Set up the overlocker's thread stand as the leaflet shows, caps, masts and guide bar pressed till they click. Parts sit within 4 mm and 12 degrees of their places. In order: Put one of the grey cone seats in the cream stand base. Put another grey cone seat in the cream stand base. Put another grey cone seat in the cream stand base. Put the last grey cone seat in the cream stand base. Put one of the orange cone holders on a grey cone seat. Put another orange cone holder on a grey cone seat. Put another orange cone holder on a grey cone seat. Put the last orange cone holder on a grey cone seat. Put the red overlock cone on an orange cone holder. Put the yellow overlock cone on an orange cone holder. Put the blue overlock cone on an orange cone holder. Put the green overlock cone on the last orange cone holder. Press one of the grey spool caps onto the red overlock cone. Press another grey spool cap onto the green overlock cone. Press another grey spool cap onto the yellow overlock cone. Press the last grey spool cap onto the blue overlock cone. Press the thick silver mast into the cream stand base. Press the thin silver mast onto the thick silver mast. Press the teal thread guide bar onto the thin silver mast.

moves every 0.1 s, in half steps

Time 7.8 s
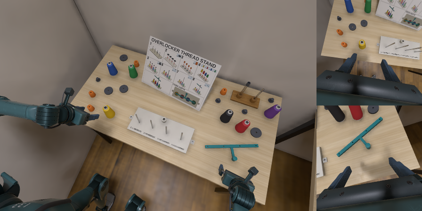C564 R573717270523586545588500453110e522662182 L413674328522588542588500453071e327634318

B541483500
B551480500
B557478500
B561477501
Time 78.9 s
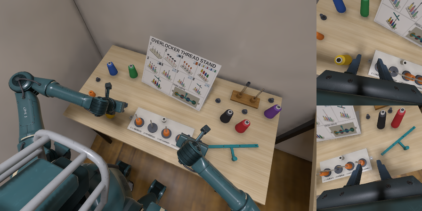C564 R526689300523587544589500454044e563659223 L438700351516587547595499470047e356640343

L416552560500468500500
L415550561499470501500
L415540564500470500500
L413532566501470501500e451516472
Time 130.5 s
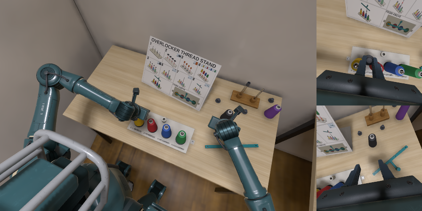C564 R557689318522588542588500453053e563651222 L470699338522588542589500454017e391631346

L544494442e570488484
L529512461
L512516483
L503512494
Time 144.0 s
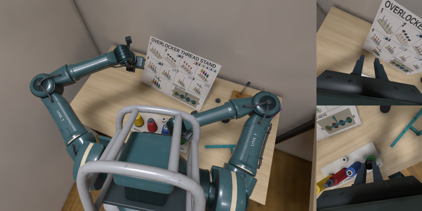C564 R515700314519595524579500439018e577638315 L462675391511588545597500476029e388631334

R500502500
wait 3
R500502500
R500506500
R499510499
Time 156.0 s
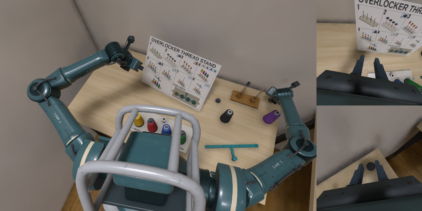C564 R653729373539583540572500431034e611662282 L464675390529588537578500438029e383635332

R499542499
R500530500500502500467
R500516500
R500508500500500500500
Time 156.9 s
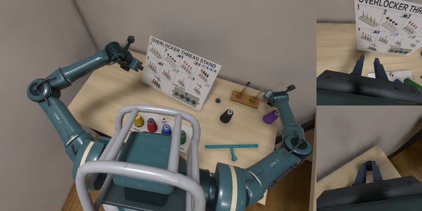C564 R653736373539583540572500430017e610666283 L464675390529588537578500438029e383635332

R499472501500496503500
R497440500500494503500
R490408493500488500500
R474400484500482500500
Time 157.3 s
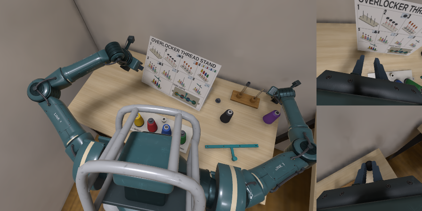C564 R652726372536583542575500434017e613661279 L464675390529588537578500438029e383635332

R454406469500480500500
R435422454500480500500
R418448443499478501500
R408468438499478501500
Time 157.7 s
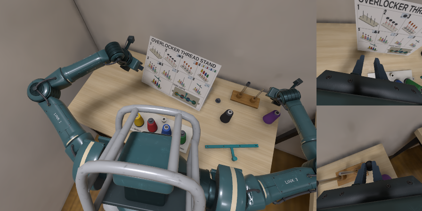C564 R637708362529583548585500448017e619654263 L464675390529588537578500438029e383635332

R404484434500480503500
R400490432500480503500
R397494435499478501500
R394494441499478501500
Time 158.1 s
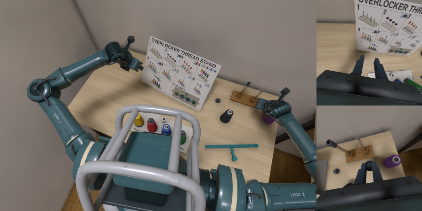C564 R617706348522583552592500461017e620653248 L464675390529588537578500438029e383635332

R391494449499480501500
R387492459499480501500
R382492471499478501500
R382492483499478501500e501492524 Le500502500
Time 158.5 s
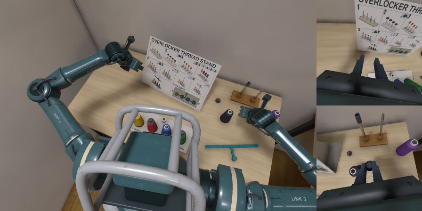C564 R593704341514583554597500475017e620653244 L464675390529588537578500438029e383635332

R380492492500478500500
R380490501500480500500
R378492502499480501500
R381492505499478501500
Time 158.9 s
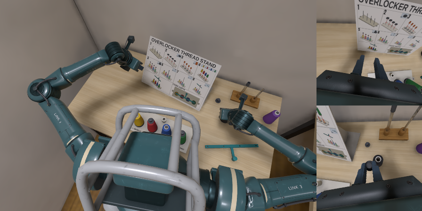C564 R571702340507583555599500487017e620652256 L464675390529588537578500438029e383635332

R381492505500478500500e480490593 Le500500500
R381492505501480501500e473486600
R380490504501480501500e463488604
R381492502499478501500e455492603
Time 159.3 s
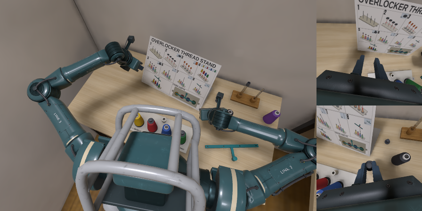C564 R543700341497583556600500504017e614650277 L464675390529588537578500438029e383635332

R380492504500478500500e443492606
R381490505500480500500e431488604
R381490505500480500500e422490598
R381490505500478500500e418490588
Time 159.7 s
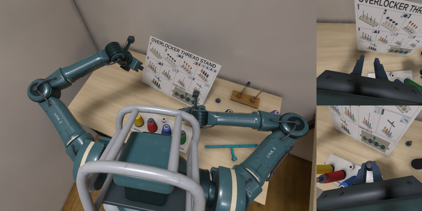C564 R518699342490583554598500519017e600648299 L464675390529588537578500438029e383635332

R381490505501478501500
R380490504501480501500
R381490502500480500500
R381492502500478500500e402494554
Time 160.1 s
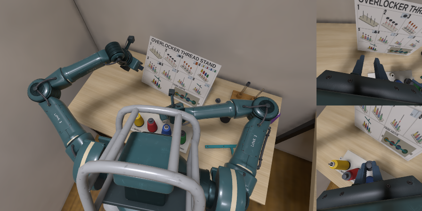C564 R493697342482583552594500534017e581647314 L464675390529588537578500438029e383635332

R382492504501478501500e405490543
R381490505501480501500
R380490504500480503500
R381490502499478501500
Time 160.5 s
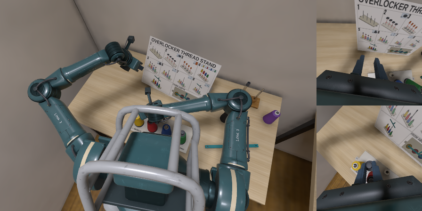C564 R471695343475583549589500545017e560646322 L464675390529588537578500438029e383635332

R385492504500478500500
R392494503501480501500
R415506503501484501500
R445514503501490501500
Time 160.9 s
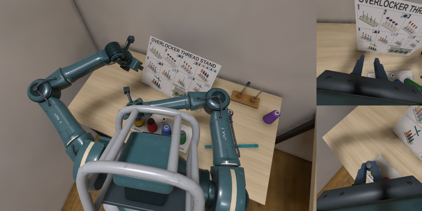C564 R448695343468584545581500558017e542647324 L463675390529588537578500438029e383635332

R474512502501494501500
hold
R500502500
hold
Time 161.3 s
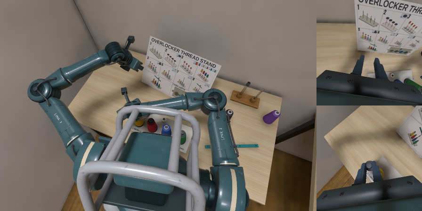C564 R446696343467583545580500560017e539648324 L464675390529588537578500438029e383635332

hold
hold
B498501495
B492503481
B485507463
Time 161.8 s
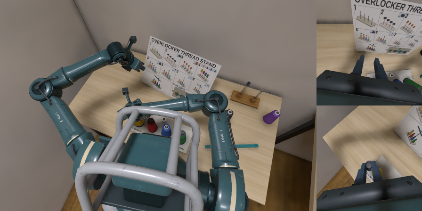C564 R448696343468583545582501557017e540648322 L467676389530588536576500435029e384635333

B480509449
B479510446
B481508454
B488505471
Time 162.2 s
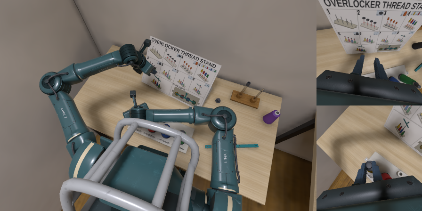C564 R456696340475583550590501545017e544648306 L482675383535588531566500425029e391635339

hold
L500502503
hold
hold
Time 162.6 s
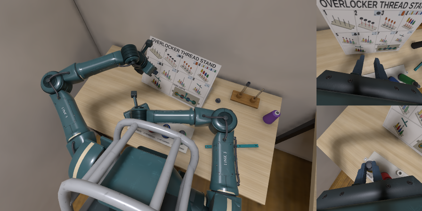C564 R456696340475583550590500544017e545648304 L482675383535588531566500425029e392635340

hold
hold
R499494499
R496492498
R496504498
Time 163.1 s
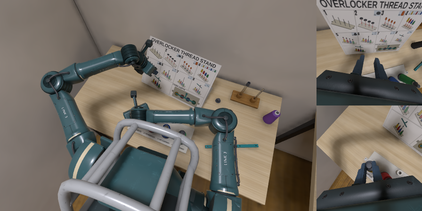C564 R456695340475583550590501544017e545648304 L482675383535588531566500425029e392635340

R499520499
R500520500
R500512500
R500506500501500499500
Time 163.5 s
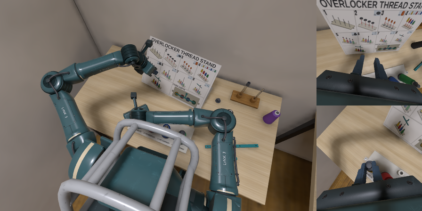C564 R456698340475583550590501544017e544649304 L482675383535588531566500425029e392635340

hold
hold
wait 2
R499502499
R499506496
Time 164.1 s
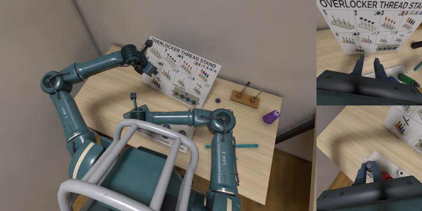C564 R456699340476583550590500544017e544649304 L482675383535588531566500425029e392635340

R497510494
R499510496
R499510499
R500512500
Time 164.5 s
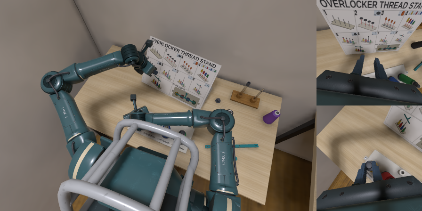C564 R455701339476583550590500544017e544650305 L482675383535588531566500425029e392635340

R500512500
R500512500
R500512500
R500512500
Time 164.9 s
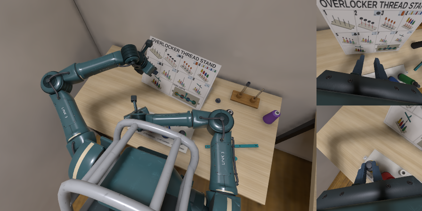C564 R456703339476583551590499544017e543652305 L482675383535588531566500425029e392635340

R499512499
R499512499
R499514499
R499518499
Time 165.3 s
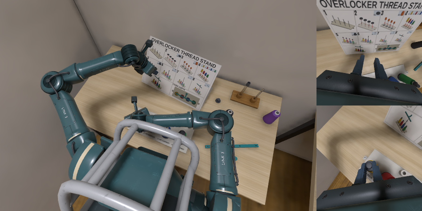C564 R456705339476582551590499544017e544652305 L482675383535588531566500425029e392635340

R499522499
R499526499
R499502501497500500500
hold
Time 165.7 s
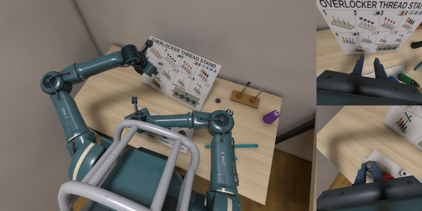C564 R456705339475582552590499544017e544653305 L482675383535588531566500425029e392635340

hold
hold
hold
hold
R499500499499498501512
